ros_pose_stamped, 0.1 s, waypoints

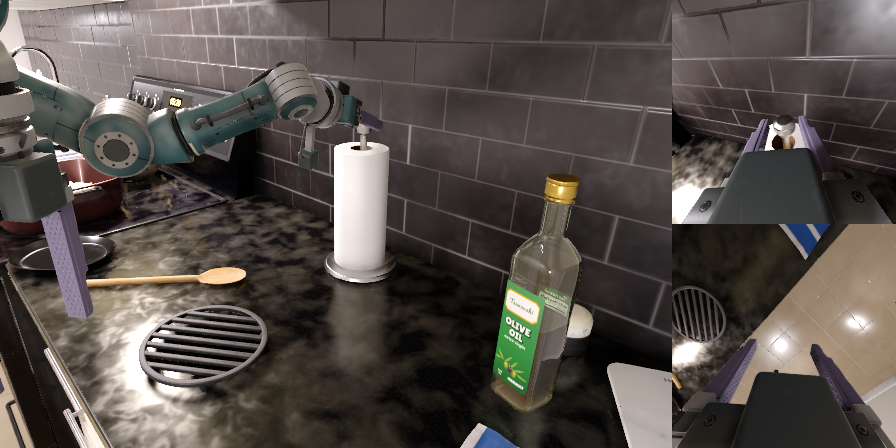R 294 22 231, 0 0 -100, 0 -100 0, 80. L 471 589 282, 32 89 -34, 94 -34 0, 43. Camera 555 -212 436, -15 91 -39, 99 16 0
right_pose: {position: {x: 0.2945, y: 0.0224, z: 0.2306}, orientation: {x: 1.000, y: 0.000, z: 0.001, w: 0.000}}
right_gripper: {position: 0.0800}
left_pose: {position: {x: 0.4709, y: 0.5886, z: 0.2820}, orientation: {x: -0.668, y: -0.472, z: -0.471, w: 0.330}}
left_gripper: {position: 0.0433}

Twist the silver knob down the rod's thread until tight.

right_pose: {position: {x: 0.2943, y: 0.0223, z: 0.2310}, orientation: {x: 1.000, y: 0.000, z: 0.000, w: 0.000}}
left_pose: {position: {x: 0.4705, y: 0.5885, z: 0.2837}, orientation: {x: -0.636, y: -0.513, z: -0.447, w: 0.364}}
left_gripper: {position: 0.0223}
